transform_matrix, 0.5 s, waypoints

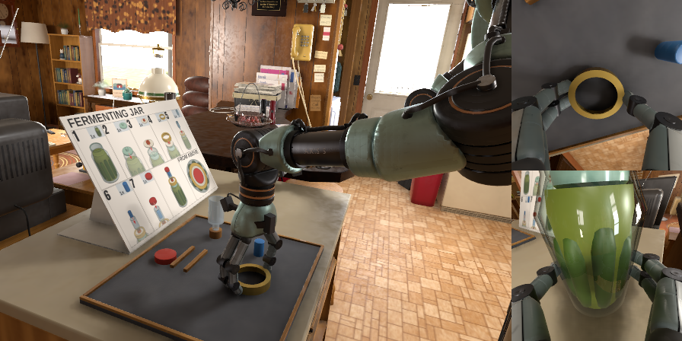R 651 47 54, 61 76 -24, 78 -62 0, 89, tips 0 -55 146, 12 51 147, -12 51 147. L 337 474 25, 0 0 -100, -13 -99 0, 65, tips 0 41 145, 12 -40 146, -12 -40 146. Base. Camera 6 908 399, 58 -75 -31, -78 -63 6
right matrix: 0.151 0.781 0.606 0.651 0.182 -0.624 0.760 0.047 0.972 -0.004 -0.237 0.054; gripper: 0.089; thumb: 0.000 -0.055 0.146; index: 0.012 0.051 0.147; middle: -0.012 0.051 0.147
left matrix: 0.992 -0.130 -0.003 0.337 -0.130 -0.992 0.002 0.474 -0.003 -0.001 -1.000 0.025; gripper: 0.065; thumb: 0.000 0.041 0.145; index: 0.012 -0.040 0.146; middle: -0.012 -0.040 0.146
base: 0.000 0.000 0.000

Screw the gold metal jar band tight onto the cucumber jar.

right matrix: 0.151 0.782 0.605 0.650 0.182 -0.624 0.760 0.047 0.972 -0.005 -0.237 0.054; gripper: 0.069; thumb: 0.000 -0.021 0.143; index: 0.012 0.024 0.145; middle: -0.012 0.024 0.145
left matrix: 0.994 -0.112 -0.014 0.340 -0.112 -0.994 -0.007 0.467 -0.013 0.008 -1.000 0.046; gripper: 0.050; thumb: 0.000 0.010 0.137; index: 0.012 -0.014 0.142; middle: -0.012 -0.014 0.142
